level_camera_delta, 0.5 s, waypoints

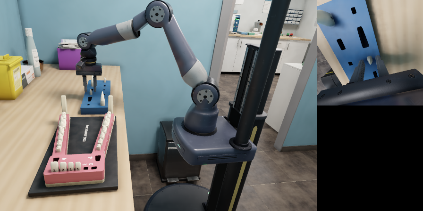R -296 391 977, 0 100 0, -98 0 -18, 31. Base. Camera 453, 3 42 91, 100 -8 0

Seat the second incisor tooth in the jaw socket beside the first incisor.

R500512500500500500500 B500500500
